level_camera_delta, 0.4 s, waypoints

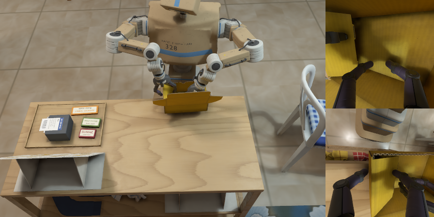R -25 1270 1032, 23 97 2, 97 -23 6, 57, tips 0 -36 146, 0 38 147. L 85 1297 978, -42 91 -6, 90 42 12, 28, tips 0 22 146, 0 -23 146. Base. Camera 2163, -3 81 59, 100 4 0

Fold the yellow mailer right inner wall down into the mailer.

R497511500499501511498t500500500i500498500 L501506501500500500516t500515503i500500500 B500500500
